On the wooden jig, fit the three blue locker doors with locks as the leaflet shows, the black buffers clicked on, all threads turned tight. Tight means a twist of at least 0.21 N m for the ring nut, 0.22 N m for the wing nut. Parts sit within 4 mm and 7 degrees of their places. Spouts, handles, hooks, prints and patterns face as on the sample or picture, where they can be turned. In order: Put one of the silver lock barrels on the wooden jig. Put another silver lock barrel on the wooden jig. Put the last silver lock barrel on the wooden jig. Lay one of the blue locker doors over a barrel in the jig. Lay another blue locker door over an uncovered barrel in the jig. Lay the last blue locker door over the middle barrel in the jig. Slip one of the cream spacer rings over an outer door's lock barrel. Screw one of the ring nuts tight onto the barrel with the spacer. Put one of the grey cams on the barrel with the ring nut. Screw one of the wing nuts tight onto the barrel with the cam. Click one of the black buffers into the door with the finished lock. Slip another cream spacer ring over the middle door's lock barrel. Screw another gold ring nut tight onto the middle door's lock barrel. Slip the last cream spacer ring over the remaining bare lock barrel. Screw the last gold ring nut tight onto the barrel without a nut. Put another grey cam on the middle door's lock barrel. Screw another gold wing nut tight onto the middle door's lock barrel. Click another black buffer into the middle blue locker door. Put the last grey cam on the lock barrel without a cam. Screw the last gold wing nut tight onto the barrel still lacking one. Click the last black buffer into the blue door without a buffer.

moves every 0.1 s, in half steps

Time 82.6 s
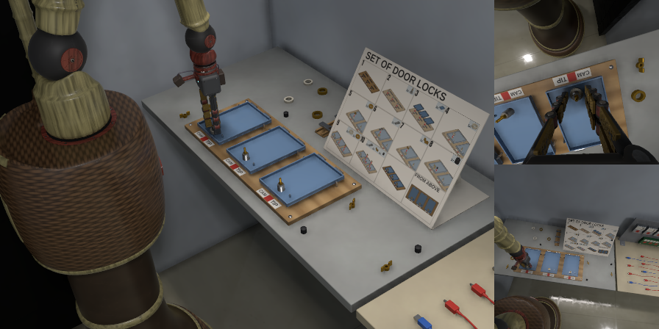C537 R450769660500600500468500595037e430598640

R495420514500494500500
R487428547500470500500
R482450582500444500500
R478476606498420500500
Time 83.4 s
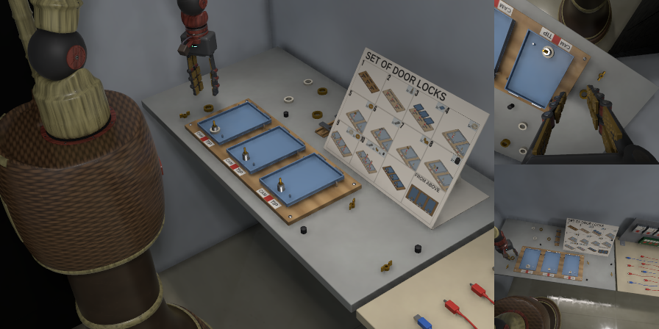C537 R444758692500600498406500534045e418595652

R489570547504430500500
R493562521504458500500
R496540506502482500500
R498518498
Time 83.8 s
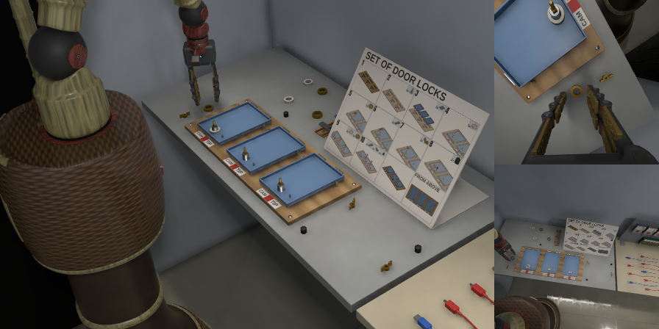C537 R443770699500600499400500500045e420606661

hold
hold
hold
R500508498
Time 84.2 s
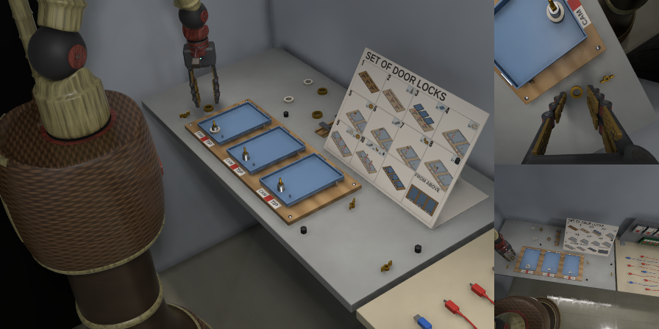C537 R442771699500600499400500500045e420606661

R500518498
R498520498
R500514500
R498510498
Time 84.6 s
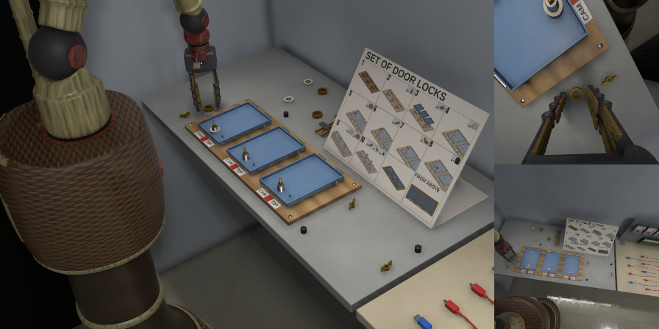C537 R442775699500600499400500500045e421610663

R498506496
hold
hold
R500496498500498500460
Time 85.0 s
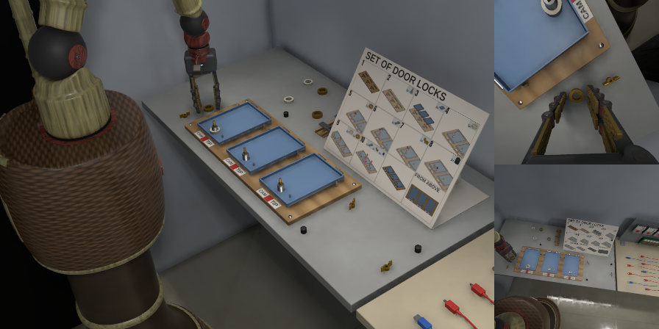C537 R442776699500600499400500500045e421611663

R500496498500498500460
R500496498500500500460
hold
R498496498502500500461
